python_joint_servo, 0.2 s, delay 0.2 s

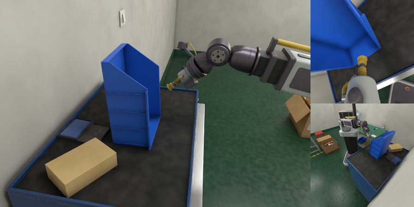R joints -42 100 22 10 -2 -54 -155, 534 425 161, 56 46 -70, 39 -88 -27, 40. Torso joints 670. Camera -29 873 510, 71 -50 -50, -56 -83 2
arm.servo_j([-0.729, 1.738, 0.022, 0.010, -0.036, -0.936, -2.706])
arm.gripper.move(0.040)
torso.move(0.670)

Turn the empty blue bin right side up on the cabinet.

arm.servo_j([-0.775, 1.717, 0.021, 0.009, 0.011, -0.843, -2.709])
